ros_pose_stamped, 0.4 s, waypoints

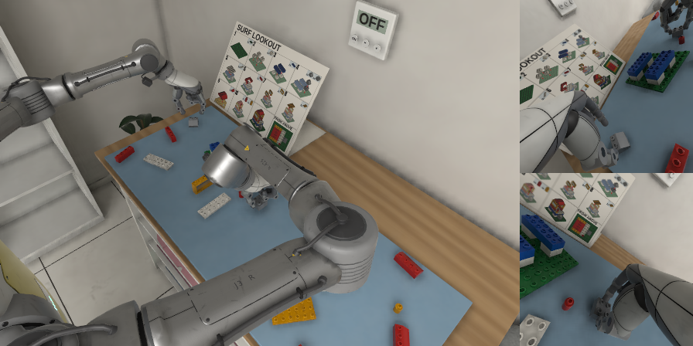R 633 -55 841, 0 0 -100, 97 -23 0, 14, tips 15 29 134, 19 70 135, 7 47 76, -11 43 68. L 751 360 868, 0 0 -100, -72 70 0, 28, tips 14 -20 134, 16 -81 136, 7 -47 80, -11 -44 71. Base. Camera 182 -453 1585, 51 46 -73, 66 -75 0
right_pose: {position: {x: 0.6325, y: -0.0554, z: 0.8414}, orientation: {x: -0.784, y: -0.621, z: 0.000, w: 0.000}}
right_gripper: {position: 0.0136}
right_thumb: {thumb_x: 0.0150, thumb_y: 0.0286, thumb_z: 0.1336}
right_index: {index_x: 0.0191, index_y: 0.0697, index_z: 0.1351}
right_middle: {middle_x: 0.0072, middle_y: 0.0469, middle_z: 0.0759}
right_ring: {ring_x: -0.0110, ring_y: 0.0434, ring_z: 0.0678}
left_pose: {position: {x: 0.7513, y: 0.3596, z: 0.8677}, orientation: {x: -0.390, y: 0.921, z: -0.001, w: 0.001}}
left_gripper: {position: 0.0279}
left_thumb: {thumb_x: 0.0136, thumb_y: -0.0201, thumb_z: 0.1336}
left_index: {index_x: 0.0164, index_y: -0.0814, index_z: 0.1355}
left_middle: {middle_x: 0.0065, middle_y: -0.0469, middle_z: 0.0798}
left_ring: {ring_x: -0.0106, ring_y: -0.0436, ring_z: 0.0711}
base: {forward: 0.0000, left: 0.0000, turn_left: 0.000}

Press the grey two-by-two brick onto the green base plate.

right_pose: {position: {x: 0.6498, y: -0.0088, z: 0.8664}, orientation: {x: -0.806, y: -0.593, z: 0.001, w: 0.000}}
right_gripper: {position: 0.0000}
right_thumb: {thumb_x: 0.0177, thumb_y: 0.0581, thumb_z: 0.1230}
right_index: {index_x: 0.0211, index_y: 0.0407, index_z: 0.1231}
right_middle: {middle_x: 0.0072, middle_y: 0.0470, middle_z: 0.0708}
right_ring: {ring_x: -0.0110, ring_y: 0.0444, ring_z: 0.0627}
left_pose: {position: {x: 0.7511, y: 0.3596, z: 0.8678}, orientation: {x: -0.390, y: 0.921, z: -0.001, w: 0.001}}
left_gripper: {position: 0.0282}
left_thumb: {thumb_x: 0.0137, thumb_y: -0.0207, thumb_z: 0.1336}
left_index: {index_x: 0.0160, index_y: -0.0816, index_z: 0.1356}
left_middle: {middle_x: 0.0070, middle_y: -0.0470, middle_z: 0.0802}
left_ring: {ring_x: -0.0106, ring_y: -0.0436, ring_z: 0.0712}
base: {forward: 0.0000, left: -0.0001, turn_left: 0.000}
